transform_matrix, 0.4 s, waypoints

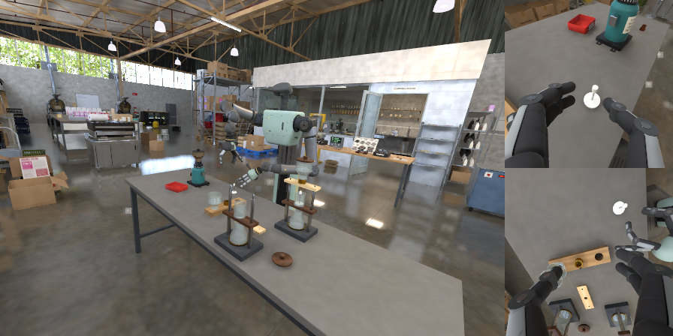R 563 -84 292, 3 -1 -100, -97 23 -3, 82, tips 0 -50 145, 23 48 147, 0 49 147, -23 101 131. L 402 -104 116, 43 -69 -58, -85 -53 1, 42, tips 0 31 145, 23 -29 147, 0 -29 146, -23 -103 129. Base. Camera 1544 980 640, -74 -63 -25, -66 75 7
right matrix: -0.228 -0.973 0.026 0.563 -0.974 0.228 -0.010 -0.084 0.004 -0.028 -1.000 0.292; gripper: 0.082; thumb: 0.000 -0.050 0.145; index: 0.023 0.048 0.147; middle: 0.000 0.049 0.147; ring: -0.023 0.101 0.131
left matrix: 0.316 -0.846 0.429 0.402 -0.483 -0.533 -0.695 -0.104 0.816 0.012 -0.578 0.116; gripper: 0.042; thumb: 0.000 0.031 0.145; index: 0.023 -0.029 0.147; middle: 0.000 -0.029 0.146; ring: -0.023 -0.103 0.129
base: 0.000 0.000 0.000

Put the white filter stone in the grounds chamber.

right thumb: 0.000 -0.051 0.145; index: 0.023 0.048 0.146; middle: 0.000 0.050 0.147; ring: -0.023 0.103 0.128
left matrix: 0.295 -0.867 0.400 0.400 -0.498 -0.497 -0.710 -0.125 0.815 0.010 -0.579 0.101; gripper: 0.043; middle: 0.000 -0.029 0.147; ring: -0.023 -0.102 0.129
